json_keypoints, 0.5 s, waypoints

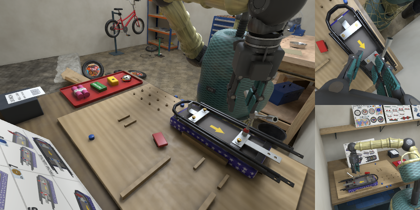R 569 296 191, -15 -1 -99, -64 77 9, 36. Camera 978 428 415, -55 -62 -56, -77 64 5
{"arm": {"points": [587.1, 297.4, 309.2, 587.2, 274.8, 188.1, 551.7, 317.5, 192.9]}}

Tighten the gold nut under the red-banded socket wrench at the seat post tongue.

{"arm": {"points": [535.8, 321.4, 309.0, 557.0, 304.5, 188.8, 512.0, 337.5, 189.2]}}
